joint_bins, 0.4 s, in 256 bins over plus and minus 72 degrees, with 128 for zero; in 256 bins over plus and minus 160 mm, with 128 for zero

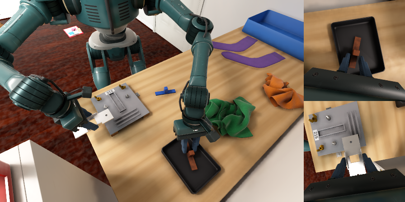R joints 76 35 -72 79 -85 90 -67, 525 -142 88, -10 32 -94, 94 33 1, 49. L joints 81 20 -89 50 -106 63 28, 691 173 29, 38 -4 -92, -10 -100 0, 28. Torso joints 288. Base. Camera 817 -14 539, -57 18 -80, 27 96 2

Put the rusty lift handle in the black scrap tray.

128 128 128 128 128 128 128 88 131 129 129 130 129 131 128 83 128 128 128 128
